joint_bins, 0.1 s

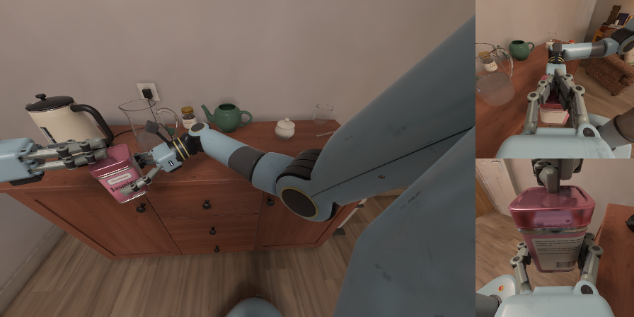R joints 17 5 69 83 -76 89, 523 -69 915, 26 94 -21, 96 -26 -1, 72. L joints 45 -9 40 73 -98 86, 531 -72 1015, -27 -95 -17, -96 26 5, 0. Torso joints 534. Camera 128 -63 1221, 50 -56 -66, -75 -67 0

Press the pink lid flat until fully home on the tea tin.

128 128 128 128 128 128 153 129 128 124 128 129 125 0 128
